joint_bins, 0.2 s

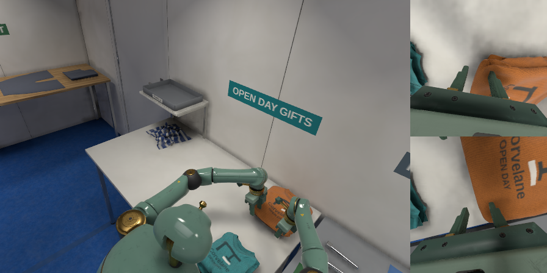R joints 119 12 -102 58 -99 94 -76, 677 -65 66, 5 17 -98, 100 2 5, 46. L joints 111 15 -84 61 127 -108 -7, 675 81 73, 6 -14 -99, 100 5 5, 46. Torso joints 151. Base. Camera -32 -299 997, 55 61 -56, 76 -64 5

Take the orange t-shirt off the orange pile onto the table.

126 128 128 129 127 126 130 108 126 128 128 128 126 130 127 106 128 128 128 128
